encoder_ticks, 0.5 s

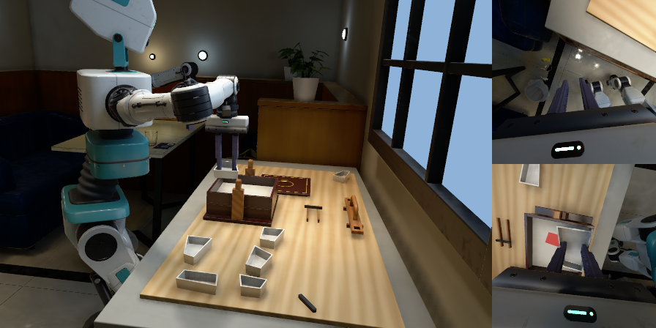R joints 122 75 -110 131 -78 93 -1, 331 -304 165, 1 -1 -100, -83 56 -2, 37. L joints 85 62 -68 113 -85 107 49, 407 294 183, 1 0 -100, -5 -100 0, 28. Torso joints 352. Base. Camera -151 -1390 519, 43 86 -27, 90 -44 4
3432,2899,797,3534,1161,3105,2032,37,3015,2750,1279,3336,1078,3269,2604,28,352,0,0,2048

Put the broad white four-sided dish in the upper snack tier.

3382,2902,745,3566,1089,3030,2068,45,3015,2751,1279,3336,1077,3268,2603,28,353,0,0,2048
